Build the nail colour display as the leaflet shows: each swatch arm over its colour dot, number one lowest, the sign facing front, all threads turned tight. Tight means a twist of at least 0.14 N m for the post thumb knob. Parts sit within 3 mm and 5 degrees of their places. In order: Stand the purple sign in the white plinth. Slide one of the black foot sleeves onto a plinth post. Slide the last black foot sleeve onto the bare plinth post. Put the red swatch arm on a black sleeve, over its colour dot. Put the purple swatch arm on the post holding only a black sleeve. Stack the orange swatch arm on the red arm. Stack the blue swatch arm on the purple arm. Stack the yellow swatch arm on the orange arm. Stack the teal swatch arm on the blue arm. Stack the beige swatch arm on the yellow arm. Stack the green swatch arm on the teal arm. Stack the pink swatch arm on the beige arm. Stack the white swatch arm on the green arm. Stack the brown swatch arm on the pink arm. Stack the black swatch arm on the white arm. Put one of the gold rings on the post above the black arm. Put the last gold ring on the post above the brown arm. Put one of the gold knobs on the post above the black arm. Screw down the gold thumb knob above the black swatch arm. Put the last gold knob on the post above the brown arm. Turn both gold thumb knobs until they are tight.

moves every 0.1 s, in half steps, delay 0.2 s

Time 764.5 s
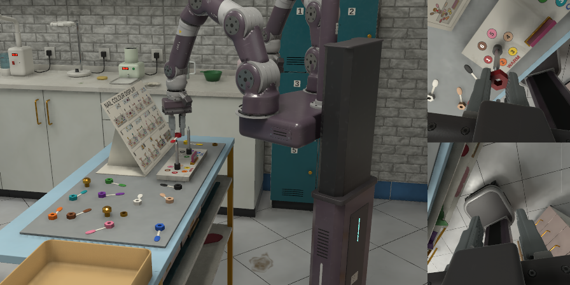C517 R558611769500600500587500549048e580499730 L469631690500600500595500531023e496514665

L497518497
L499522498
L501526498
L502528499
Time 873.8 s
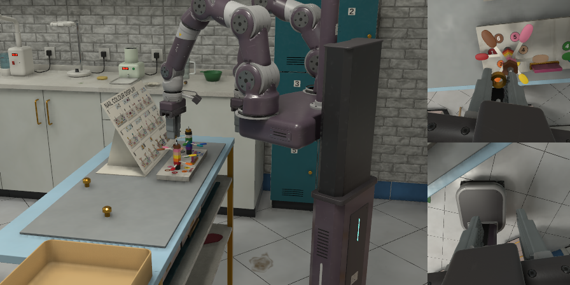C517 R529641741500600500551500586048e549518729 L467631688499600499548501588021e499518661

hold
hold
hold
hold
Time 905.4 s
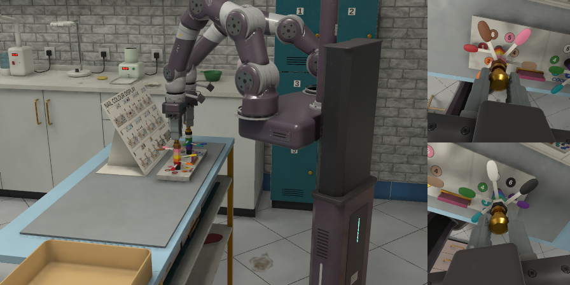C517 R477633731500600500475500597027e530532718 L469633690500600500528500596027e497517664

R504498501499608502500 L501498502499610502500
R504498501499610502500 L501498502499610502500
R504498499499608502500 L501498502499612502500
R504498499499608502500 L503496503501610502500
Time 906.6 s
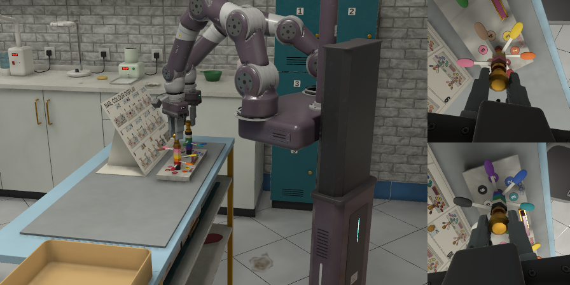C517 R477633731501600500588500452027e530532718 L468633690501600500546499411027e498517663

R504498501501606502500 L504496501501608502500
R504498501501574502500 L504496501501574502500
L504496501500534500500
R504498501500506500500 L504496501500508500500
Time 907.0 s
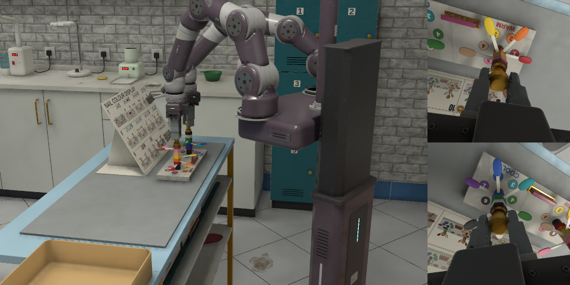C517 R477633731500600500531500405027e530532718 L468633690500600500471500404027e498517663

hold
hold
R504498501500500500510 L504496501500500500510
R504498501500500500508 L504496501500500500508
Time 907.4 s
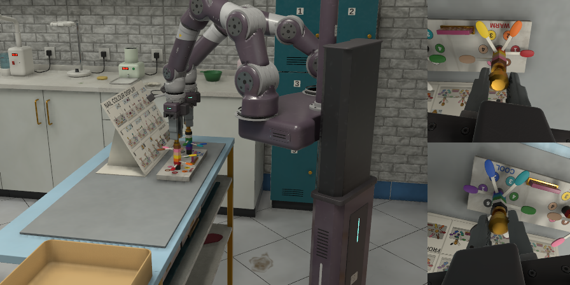C517 R477633731500600500524500403027e530532718 L468633690500600500464500407027e498517663

L504498499
R502498499
R501498498502496501500 L502500499500496500500
R501498498502464501500 L502500501500462500500
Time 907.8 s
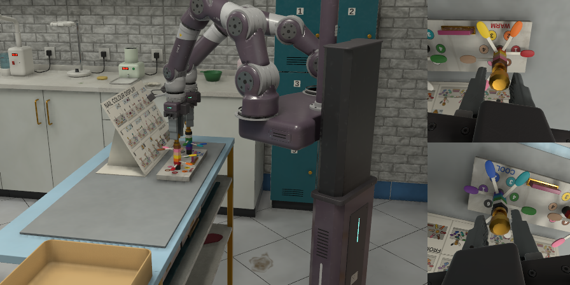C517 R478633732500600500524500403035e530532718 L469633690500600500464500407035e498517663

R502498499500422500500 L502498501502420501500
R504498501500398500500 L502498499502396501500
R504498501500392500500 L504498499500390500500
R502498499501392498500 L504498499501388498500
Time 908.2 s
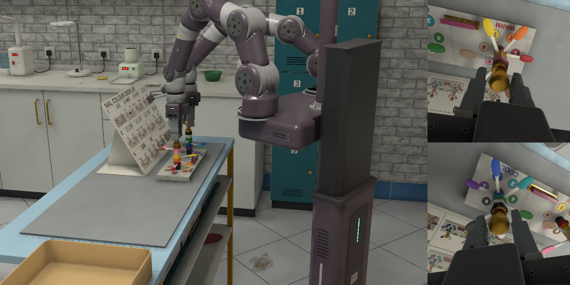C517 R477633731500600500557500418035e530532718 L468633690500600501501501400035e498517663

R502498499501392498500 L502498501501390498500
R502498499501392498500 L500498500500390500500
R502498501500392500500 L502498501500390500500
R502498501500392500500 L502498499500390500500
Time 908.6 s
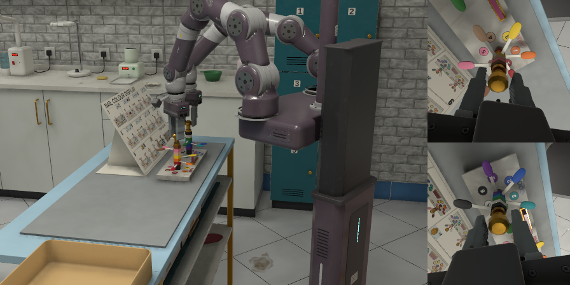C517 R477633731500600500599500483035e530532718 L469633690500600500573500432035e498517663

R504498501500392500500 L502498499501390498500
R502498499501390498500 L502498499501388498500
R502500499501390498500 L502498501500388500500
R502500499501390498500 L502498501500388500500
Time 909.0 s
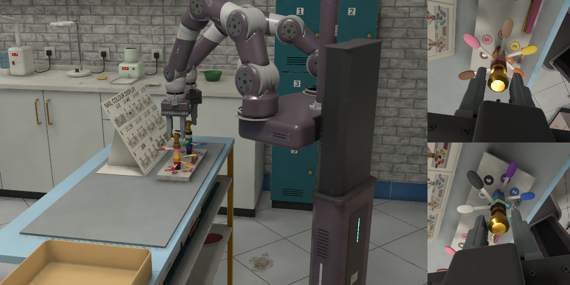C517 R477633732500600500582500558035e530532718 L469633690500600500600500505035e498517663

R502498501500392500500 L502498501502390501500
R502498501500392500500 L502498499502390501500
R502498499500392500500 L504498499501390498500
R502498499501392498500 L504498499501388498500
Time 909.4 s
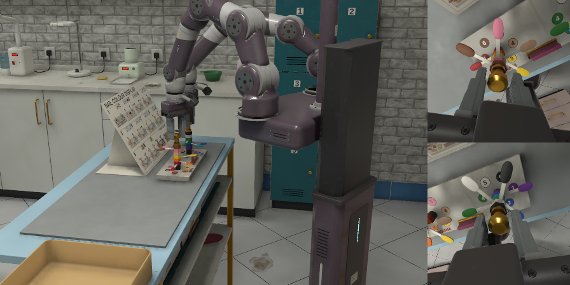C517 R477633731500600500516500599035e530532718 L468633690500600500565500576035e498517664

R502498499502394499500 L502498501500390500500
R502498501502392501500 L502498501502390501500
R502498501500390500500 L502498499502388501500
R504498501500390500500 L502498499501388498500
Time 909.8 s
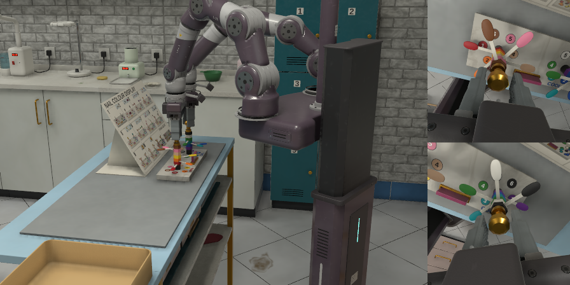C517 R477633731500600501441500581035e530532718 L469633690500600500490500600035e498517664

R504498499500390500500 L502498499501388498500
R502498499501392498500 L502498499500390500500
R502498499501392498500 L502498499500388500500
R502498501500392500500 L502498501502390501500
